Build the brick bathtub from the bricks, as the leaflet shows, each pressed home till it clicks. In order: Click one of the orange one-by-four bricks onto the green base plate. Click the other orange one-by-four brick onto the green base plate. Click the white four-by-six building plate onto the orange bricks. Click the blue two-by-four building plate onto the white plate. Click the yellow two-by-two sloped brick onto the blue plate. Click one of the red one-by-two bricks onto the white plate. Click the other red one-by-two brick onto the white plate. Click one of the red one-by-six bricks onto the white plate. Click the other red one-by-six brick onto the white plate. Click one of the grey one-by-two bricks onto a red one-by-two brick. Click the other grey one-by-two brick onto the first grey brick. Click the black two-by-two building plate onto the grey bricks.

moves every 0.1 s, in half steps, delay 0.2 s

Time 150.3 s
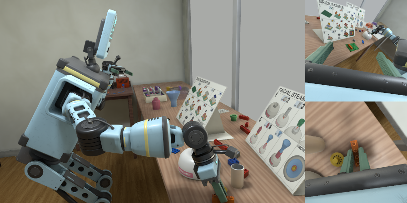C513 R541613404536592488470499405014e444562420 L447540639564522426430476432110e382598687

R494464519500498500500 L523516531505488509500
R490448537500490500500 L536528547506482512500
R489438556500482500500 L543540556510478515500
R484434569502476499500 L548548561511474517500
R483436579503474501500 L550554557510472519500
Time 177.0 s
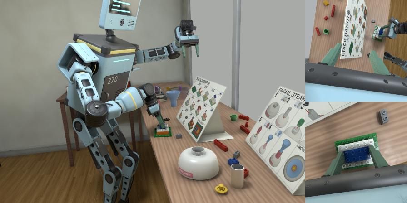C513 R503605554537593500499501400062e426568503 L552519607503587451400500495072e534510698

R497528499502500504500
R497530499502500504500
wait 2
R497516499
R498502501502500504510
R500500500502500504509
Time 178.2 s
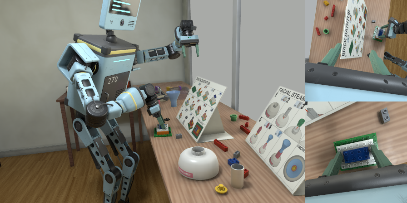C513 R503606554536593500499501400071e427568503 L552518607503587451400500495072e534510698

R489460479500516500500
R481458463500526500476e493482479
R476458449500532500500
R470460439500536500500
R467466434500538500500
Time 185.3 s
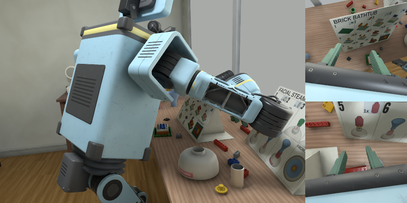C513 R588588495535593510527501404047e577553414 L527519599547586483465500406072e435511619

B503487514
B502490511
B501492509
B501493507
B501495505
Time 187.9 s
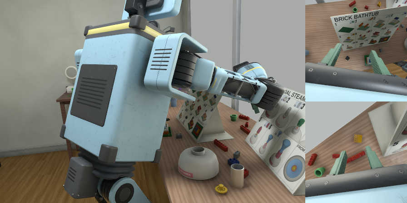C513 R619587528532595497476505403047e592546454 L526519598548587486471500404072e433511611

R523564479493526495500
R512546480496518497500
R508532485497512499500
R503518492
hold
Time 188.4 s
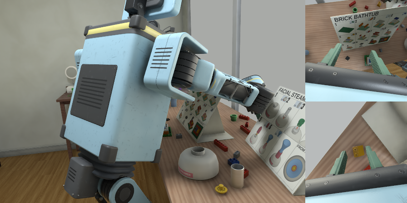C513 R627605526532593482451500413047e588551461 L526519598548587486471500404072e433511611

hold
R500508500500498500500
R500516500
R500524500500498500500
R500528500
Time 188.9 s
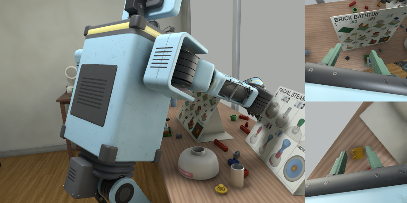C513 R628608525532593481449500414047e588552462 L526519598548586486471500404072e433511611

R499526498
R498516501
R500508500
R500502500
hold
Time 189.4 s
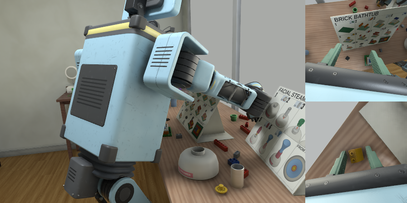C513 R628614525532593481450500413047e586554462 L526519598548586486471500404072e433511611

hold
R500500500500500500460
R500500500500500500460
R500500500500500500461
hold
R498492501
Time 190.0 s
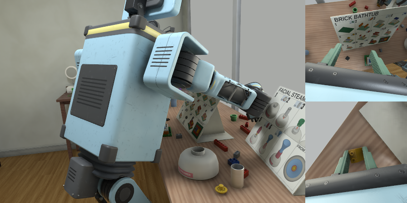C513 R628614525532593481450500414031e586554462 L526519598548586486471500404072e433511611

R497478504
R494462505500494500500
R488452506498484501500
R484446508498474501500
R485438510500468500500
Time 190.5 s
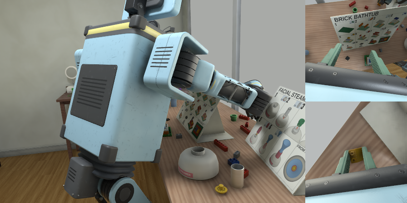C513 R627609525533593482451500413030e587552462 L526519598548586486471500404072e433511611

R485434510500464500500
R483436511501462502500
R481436510501464502500
R481436510500464500500
R479436511500462500500
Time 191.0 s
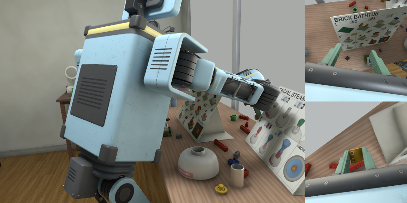C513 R623593528536593492480500402030e592547456 L526519598548586486471500404072e433511611

R477436512500462500500
R474436511500464500500
R474438511498464501500
R473438512498462501500
R470440511501462502500
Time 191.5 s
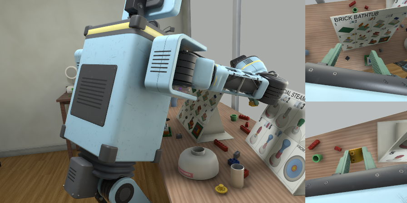C513 R616575531537593506516500401030e595539452 L526519598548586486471500404072e433511611

R467442510501464502500
R465442511500464500500
R462444513500464500500
R457446513500462500500
R451452514500462500500e504468503
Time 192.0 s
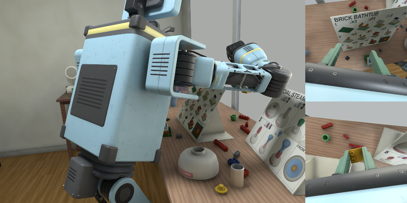C513 R608558534532593518549500413030e597532451 L526519598548586486471500404072e433511611

R448456514500464500500e505458502
R444462514499464503500e503468505
R439470514499462503500
R436474516500462500500
R435482514500464500500
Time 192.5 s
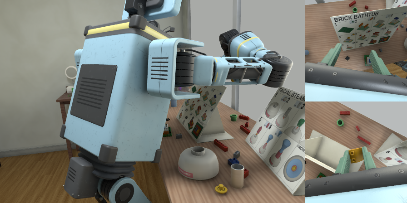C513 R594546537524593528576500435030e598524453 L526519598548587486471500404072e433511611

R433488515500464500500
R431492516500462500500
R431498516501462502500
R432504517501462502500
R432508517498464501500
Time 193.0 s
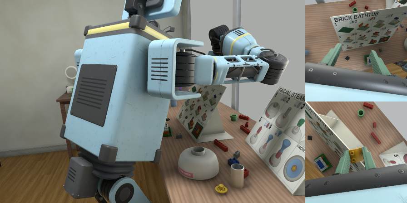C513 R574540542511593535595500470030e596523459 L526519598548586486471500404072e433511611

R432512517498464501500
R432518517500462500500
R436522516500462500500
R437526517500462500500
R437528517500462500500
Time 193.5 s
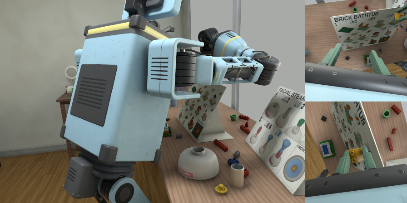C513 R557543546499593537600500502030e594525466 L526519598548586486471500404072e433511611

R438532515500464500500
R439534514500464500500
R442536515501462502500
R441540513501462502500
R443542512500464500500
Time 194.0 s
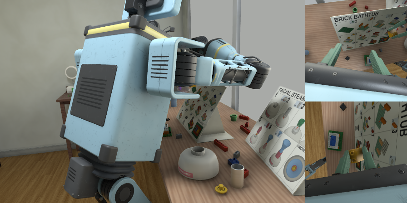C513 R540551550487593534593500537030e589530474 L526519598548587486471500404072e433511611

R443544512500464500500
R446544513500464500500
R447546512500462500500
R449548511500462500500
R451552510500462500500
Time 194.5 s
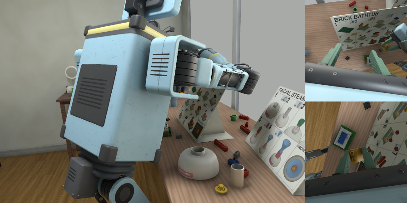C513 R523564554474593526572501569030e582538482 L526519598548587486471500404072e433511611

R453554509500464500500
R456556507500464500500
R459558508500464500500
R461558507502462499500
R463562506502462499500
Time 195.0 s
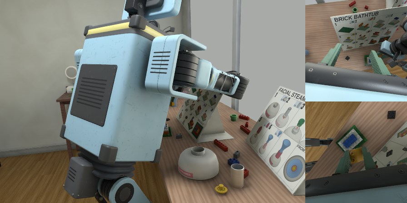C513 R511577556467593516546501589030e576543488 L526519598548587486471500404072e433511611

R467562506500464500500
R473560505500468500500
R480550504501472502500
R483540502501478502500
R489530501500488500500
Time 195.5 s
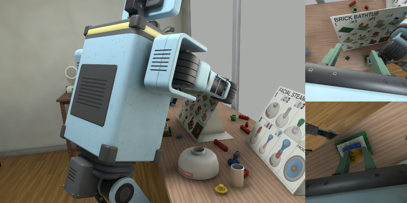C513 R501594558463593505514500599030e567550493 L526519598548587486471500404072e433511611

R496520500499494498500
R498508501
hold
hold
R501504497501500502500
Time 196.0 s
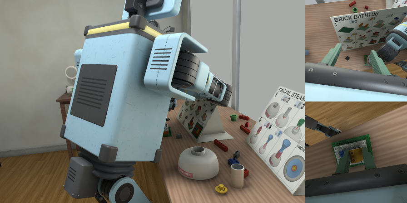C513 R499601558463593500502500600030e563552495 L526519598548586486471500404072e433511611

R500508496
R498508496501500502500
R499504498
R500502500
hold
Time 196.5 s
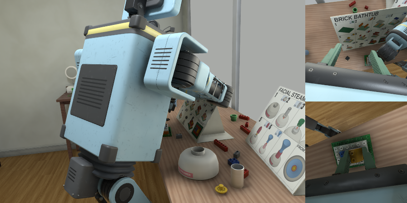C513 R499602558462592501502500600030e564553494 L526519598548586486471500404072e433511611

hold
R500504500
R498508501502498499500
R498510501
R500516500499500498500
R502518499
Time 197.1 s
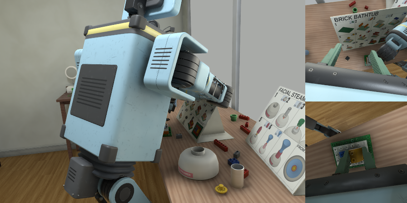C513 R498603558462592501501499600030e564553493 L526519598548586486471500404072e433511611

R502518499
R502520499
hold
hold
R502510499
R502500499501500497510
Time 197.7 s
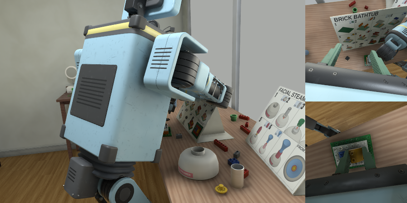C513 R498604558461592501501500600030e563554494 L526519597548587486471500404072e433511611

R502498499501500497509
hold
hold
R500496500
R500482500
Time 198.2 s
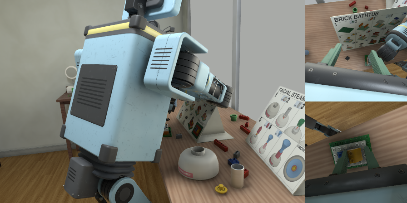C513 R498604558462593501501499600039e563554494 L526519598548586486471500404072e433511611

R501464502500502500500
R507450501500506500500
R516444501499514503500
R536434499500524504500
R553428497502530504492
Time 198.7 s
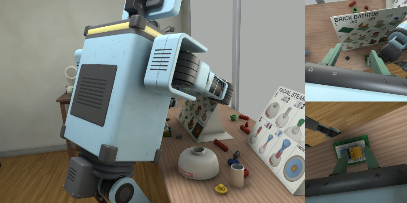C513 R500595558463593502504499600039e565550494 L526518598548586486471500404072e433511611

R566422497502534504500
R573424498502534504500
R579428499501534502500
R580430498501536502500
R580430498502536504500
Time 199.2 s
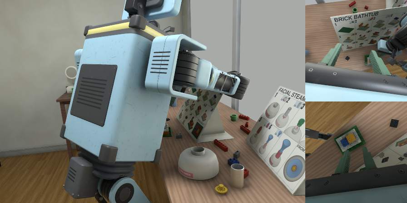C513 R516575557462591515534498594031e577543487 L526519598548586486471500404072e433511611

R584430501502536504500
R585432503501536502500
R587434502501536502500
R589438501501536502500
R591444502501536502500
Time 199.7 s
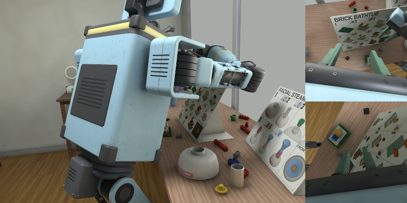C513 R539556558468590529564498577031e587533477 L526519598548586486471500404072e433511611

R598450503503536501500
R603460503503536501500
R606478503503536501500
R606496503503536501500
R605522502500536500500
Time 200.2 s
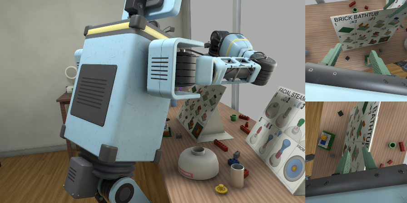C513 R566542558478589540586499551031e593525468 L526519598548586486471500404072e433511611

R600544502500536500500
R587564502503536501500
R579576499502536499500
R569586498502536499500
R560590498502536499500
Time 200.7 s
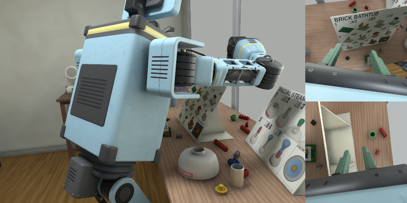C513 R595555559494589546599499515031e595530460 L526519598548586486471500404072e433511611

R555594498500536500500
R551594498500534500500
R546598496502534499500
R541598497503534501500
R539596497503534501500
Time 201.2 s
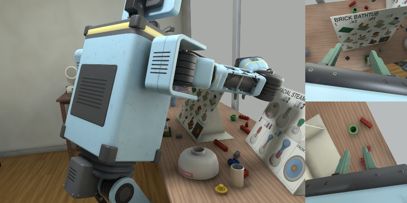C513 R610581558509588546598499481031e593541457 L526519598548586486471500404072e433511611

R535592498500532500500
R528576497500526500500
R521556498500520500500
R514538497500514500500
R506522499
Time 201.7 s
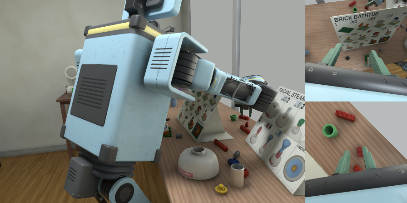C513 R618602558520588543590501457031e590549459 L526519598548586486471500404072e433511611

R502512499
R500504500
hold
hold
R498506501
R499512503499500498500
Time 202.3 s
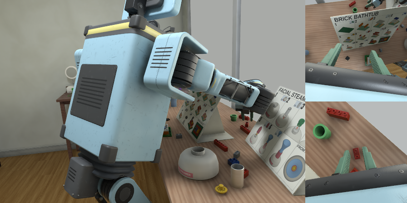C513 R619607557521588542589501453031e588551460 L526519598548586486471500404072e433511611

R498518501
R498518501
R500518500500498500500
R500512500
R500506500
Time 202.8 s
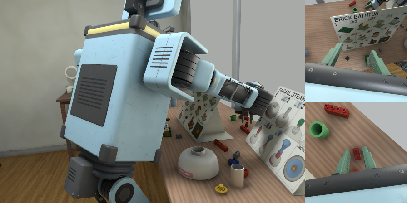C513 R619610558522588542589500454031e587552461 L526519598548586486471500404072e433511611

hold
hold
R500500500500500500469
hold
hold
hold
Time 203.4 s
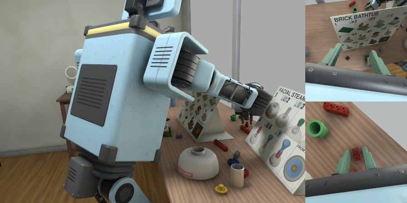C513 R619612558522588542589500454024e587553461 L526519598548586486471500404072e433511611

R500498500
R499480498
R498460492500502500500
R494440476502510499500
R492428459502518499500
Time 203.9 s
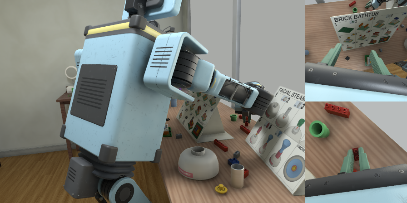C513 R619609557522588542589500454014e588552460 L526519598548586486471500404072e433511611

R491424439500524500500
R489428427500526500500
R487436419500526500500
R486438413500526500500
R485442411498526501500
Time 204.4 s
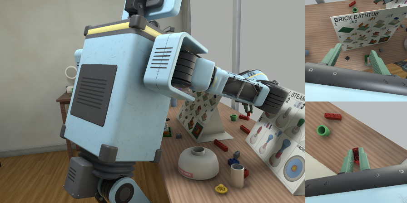C513 R616590543530587538579499438014e593547447 L526519598548586486471500404072e433511611

R484446409498526501500
R483448407498526501500
R483450407499526503500
R484450405499528503500
R486452404499528503500e496464432
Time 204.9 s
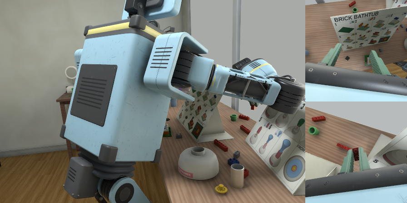C513 R612574518539587529561499421014e596541428 L526519598548586486471500404072e433511611

R488452405499526503500
R491452405499526503500
R496458414499524503500
R500462428499522503500
R501472445499516503500
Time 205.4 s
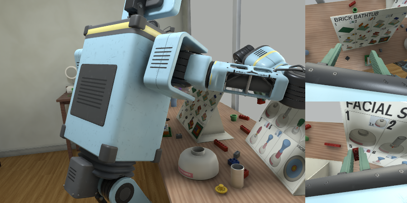C513 R609561492544588519540500408014e594532409 L526519598548586486471500404072e433511611

R500480462500512500500
R501490481500506500500
hold
hold
R500500500
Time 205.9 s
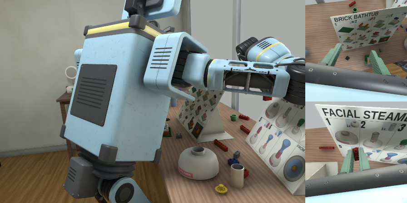C513 R609555481545588514529500404014e591527400 L526519598548586486471500404072e433511611

hold
B499502499
B499504498
B498508497
B497511496
B495514494
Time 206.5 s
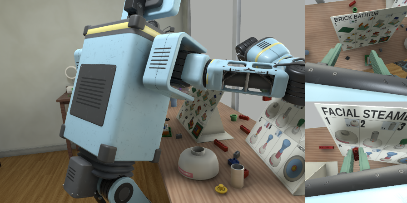C513 R608555481545588514529500404014e589526400 L525519598548587486471500404072e432511612

B494517492
B494520491
B493523491
B492525490
B492528488
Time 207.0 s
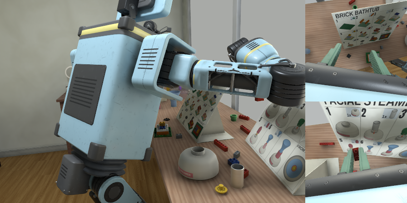C513 R599555482545588512526500403014e578526401 L520519601548587484468500405072e427511618

B491529487
B490532486
B490533486
B490535485
B489537484
